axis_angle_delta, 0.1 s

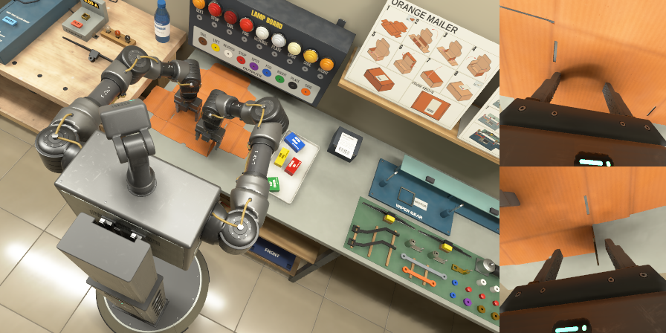R 503 2 54, 1 5 -100, -3 -100 -5, 80. L 612 149 15, 0 0 -100, -3 -100 0, 80. Base. Camera -244 -242 1369, 48 3 -88, 38 -91 18

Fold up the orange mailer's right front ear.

right position: -0.2 -2.3 -1.1; rotation: -0.98 0.22 0.00 2.7
left position: 0.0 -0.1 -0.7; rotation: -0.22 0.89 0.40 0.2
base: 0.0 0.0 0.0
